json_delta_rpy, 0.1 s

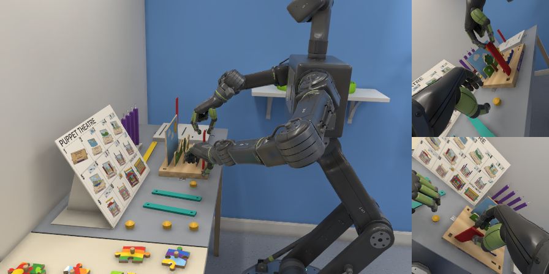R 406 -5 977, 2 2 -100, 100 8 2, 20, tips 15 29 124, 24 64 125, 7 64 125, -10 42 58, -22 41 52. L 400 151 896, 31 -39 -87, -54 68 -49, 45, tips 15 -17 124, 21 -76 125, 4 -77 125, -12 -78 122, -27 -79 109. Base. Camera 263 1333 1413, 10 -94 -32, -99 -11 2

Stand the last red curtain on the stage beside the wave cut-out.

{"right": {"position": {"x": 2.1, "y": -14.6, "z": 7.1}, "grip": 0.28, "middle": {"middle_x": 0.1, "middle_y": -1.6, "middle_z": 0.3}, "ring": {"ring_x": 0.0, "ring_y": -2.4, "ring_z": 1.5}, "little": {"little_x": 0.1, "little_y": -1.2, "little_z": 0.1}}}
